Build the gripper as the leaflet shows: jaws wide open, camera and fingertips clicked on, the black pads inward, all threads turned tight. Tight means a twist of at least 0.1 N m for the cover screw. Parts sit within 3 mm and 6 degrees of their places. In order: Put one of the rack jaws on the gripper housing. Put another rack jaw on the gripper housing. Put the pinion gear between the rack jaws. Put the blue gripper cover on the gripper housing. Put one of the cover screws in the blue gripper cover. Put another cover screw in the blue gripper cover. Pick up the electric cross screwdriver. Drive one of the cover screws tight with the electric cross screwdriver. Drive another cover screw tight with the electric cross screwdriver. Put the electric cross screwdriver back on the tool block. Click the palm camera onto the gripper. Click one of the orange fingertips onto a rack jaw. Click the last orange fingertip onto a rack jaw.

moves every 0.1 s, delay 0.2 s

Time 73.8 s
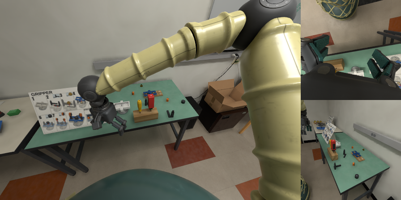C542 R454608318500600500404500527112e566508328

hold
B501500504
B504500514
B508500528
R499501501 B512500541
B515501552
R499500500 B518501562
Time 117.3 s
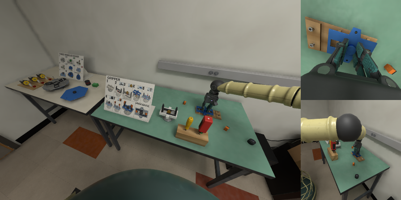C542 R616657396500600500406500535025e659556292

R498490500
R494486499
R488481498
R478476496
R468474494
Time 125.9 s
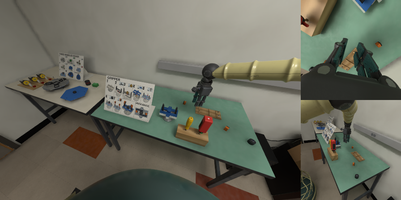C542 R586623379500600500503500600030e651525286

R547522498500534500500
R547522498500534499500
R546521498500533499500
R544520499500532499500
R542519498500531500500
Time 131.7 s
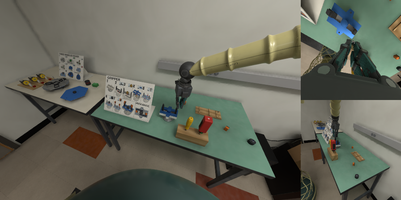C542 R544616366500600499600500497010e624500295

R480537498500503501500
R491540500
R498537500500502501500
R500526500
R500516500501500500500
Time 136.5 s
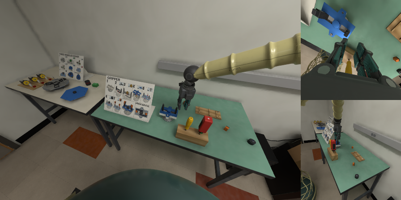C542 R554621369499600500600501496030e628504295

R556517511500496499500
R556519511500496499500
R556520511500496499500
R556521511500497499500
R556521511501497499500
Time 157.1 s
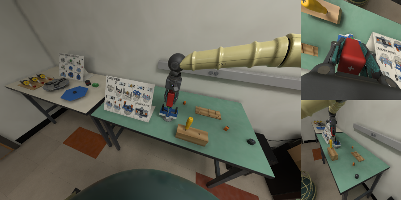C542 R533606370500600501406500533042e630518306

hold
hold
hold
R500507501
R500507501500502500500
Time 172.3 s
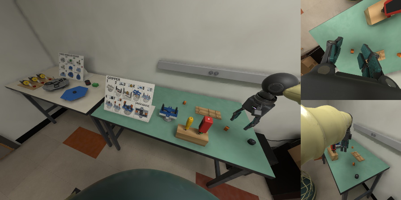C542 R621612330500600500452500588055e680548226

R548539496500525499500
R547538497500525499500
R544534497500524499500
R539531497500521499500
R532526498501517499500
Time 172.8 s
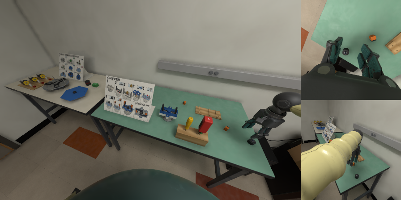C542 R650635328500600500502500600055e683563214

R524522498501513499500
R518518498500510499500
R513516499500507499500
R508513500500504500500
R503510500500502500500
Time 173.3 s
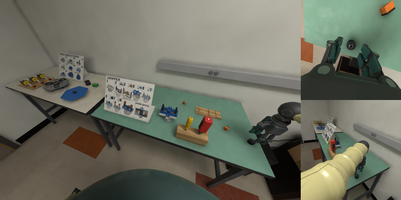C542 R664646327500600500528500596055e683568210

R501506500
hold
hold
hold
R499503500
R499507500
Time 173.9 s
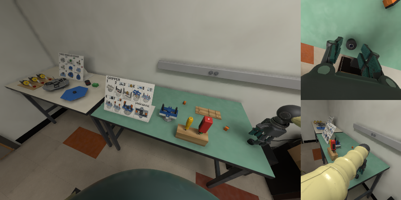C542 R667651327500600500531500595055e684568211

R499511501
R499514501
R500516500
R500515500
R499510500
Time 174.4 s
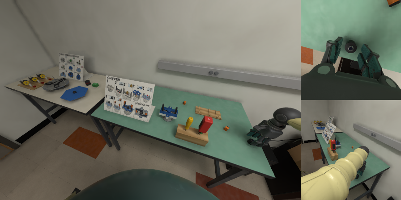C542 R666657327500600500531500595055e684568212

R499504501
R499501500
hold
R499500500500500500460
R499499500500500500460
R499499500500500500460
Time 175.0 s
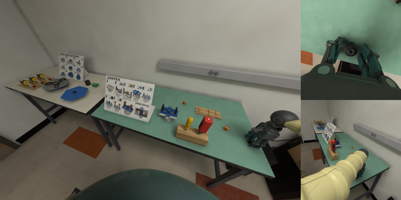C542 R667661327500600500531500595055e684569214

R499499500500500500464
hold
hold
R499498500
R499496500
R499493500
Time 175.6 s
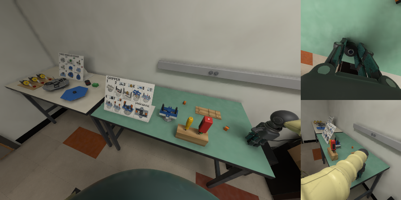C542 R666661327500600500531500595033e684569214

R499490500
R495487502
R489485505
R479482509
R469480512
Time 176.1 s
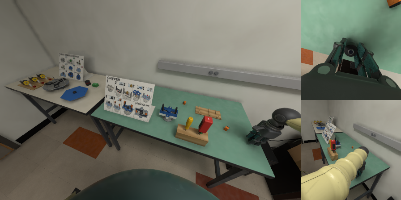C542 R665656328499600500531500595033e684568213

R459478516e499485522
R452477520500501500500
R448477521
R448476521
R448475521
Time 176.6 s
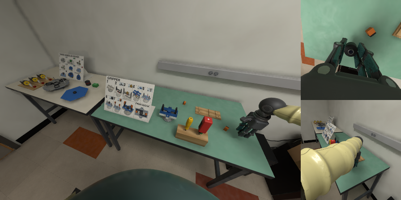C542 R645645336500600500532500595033e683561224

R448475521
R447476521
R448477521
R448476521500501501500e483479539
R448476521
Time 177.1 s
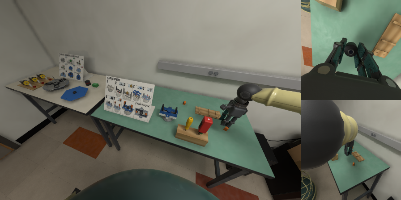C542 R617632348501600500532500595033e677546246

R448479521
R447481522501500501500
R446486522
R445490522
R445495522
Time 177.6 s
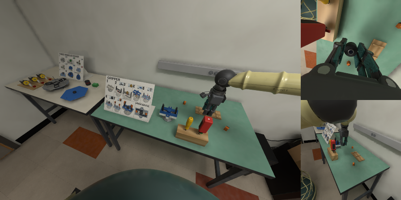C542 R591621358500600500533500594033e665533269

R444498523
R444500523e464494544
R444500523500501501500e464497542
R447503521
R451508520
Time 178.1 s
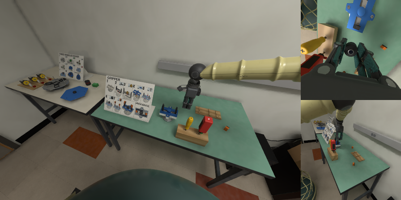C542 R558619371500600499533501594033e646525294

R461517516
R472525512
R485530507
R494530504
R499523501501501500500
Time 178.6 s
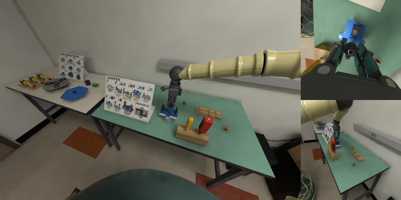C542 R537628380500600499534501594033e628527312

R500514500
R501506500
hold
R500500500
hold
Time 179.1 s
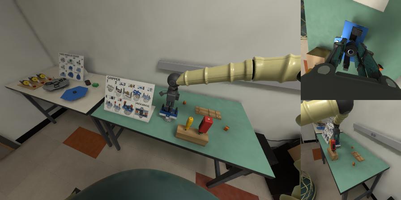C542 R536636381500600500535500594033e626532316

hold
R501502500500499500500
R502504500
R501504500
R500502500
R499502500
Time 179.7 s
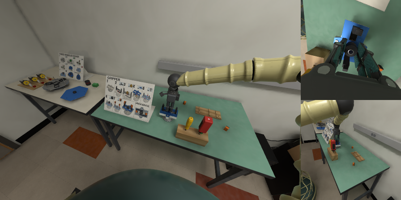C542 R537638381499600500534500594033e627532316

R500502500
R500503500
hold
R500503499
R500505500
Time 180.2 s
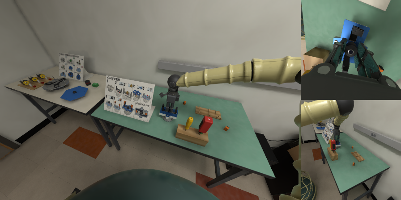C542 R537639381499600500534500594033e627533317

R500506500
R500506500
R500506500
R500505500
R500507500
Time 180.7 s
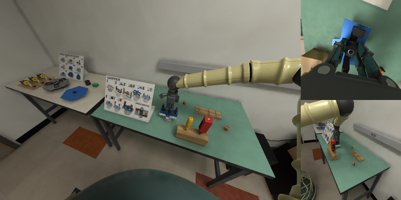C542 R537642381499600500534500594033e626534318

R500509500
hold
hold
R500503500
R500499500
R500498500
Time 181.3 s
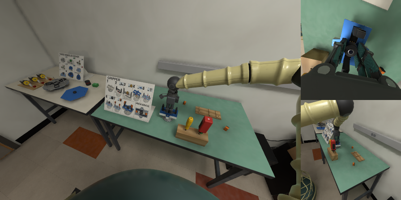C542 R537642381500600500534500594033e626535318

hold
hold
R500500500
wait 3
R500500500500500500517
hold
hold
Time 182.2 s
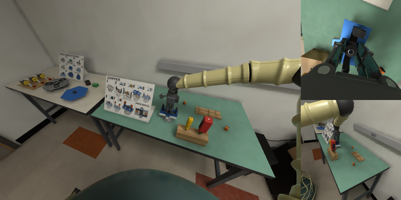C542 R537642381500600500534500594033e626534318

hold
R499497499
R500492500
R500486500
R500479500
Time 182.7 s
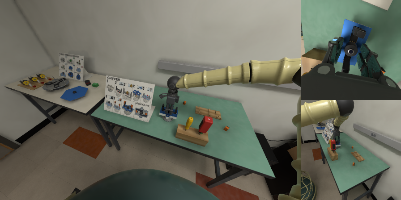C542 R537641380499600500534500594050e626534318

R502472502500500500491
R506467507500501500500
R513468513500502500500
R521475520500503500500
R529486526500504499500
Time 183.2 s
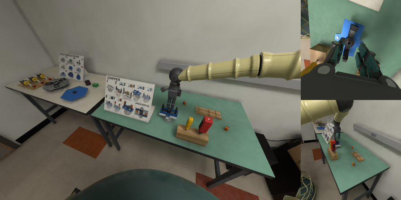C542 R539627383499600500535500594041e628529314

R534500532500505499500
R537512535500506500500
R538523535500506500500
R538529534500505499500
R536531533501505499500
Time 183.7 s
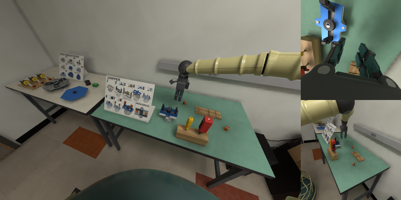C542 R556626399499600500543501590041e631531312

R534529531501505500500
R530526527501505500500
R525522523501504499500
R518519518501503499500
R513516513501502499500
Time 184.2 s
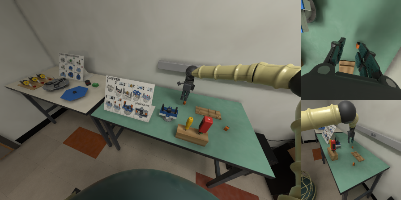C542 R575641415499600499552501586041e632543317

R509514509
R506512506501501500500
R504510503
R502508501
hold
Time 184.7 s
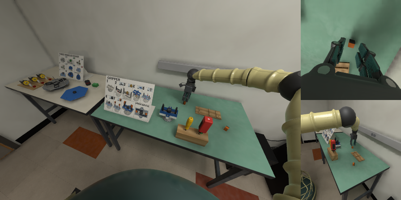C542 R580648421500600500554500584041e631550320

hold
hold
R499503500
R499508500
R499514500
R499517501
